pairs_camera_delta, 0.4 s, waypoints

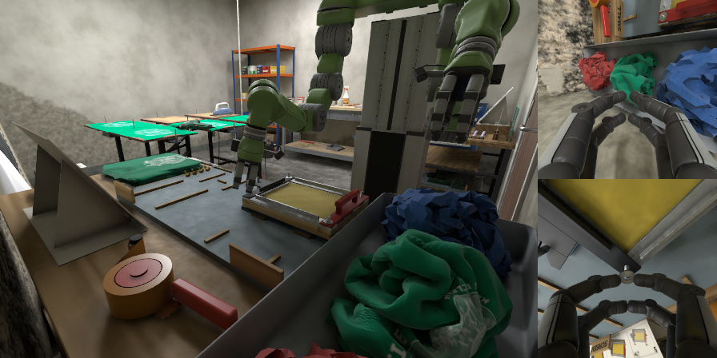R -78 29 738, -25 92 30, 9 33 -94, 14, tips 18 -15 131, 18 15 131, -18 7 127, -18 -7 127. L 308 -82 447, -42 89 -20, 50 41 76, 3, tips 18 10 147, 18 -9 147, -18 -9 147, -18 9 147. Base. Camera 356, -1 -94 -33

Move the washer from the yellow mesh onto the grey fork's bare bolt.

R: position x=+0 y=+6 z=+2 rotation rx=+0.1 ry=+0.1 rz=-0.1 grip=-14 thumb thumb_x=+0 thumb_y=+6 thumb_z=-3 index index_x=+0 index_y=-10 index_z=-5 middle middle_x=+0 middle_y=-1 middle_z=+0 ring ring_x=+0 ring_y=+0 ring_z=+0 | L: position x=+0 y=+0 z=+0 grip=+1 thumb thumb_x=+0 thumb_y=+0 thumb_z=-1 index index_x=+0 index_y=+0 index_z=+0 middle middle_x=+0 middle_y=+0 middle_z=+0 ring ring_x=+0 ring_y=+1 ring_z=+0 | base forward=+0 left=+0 turn_left=+0.0
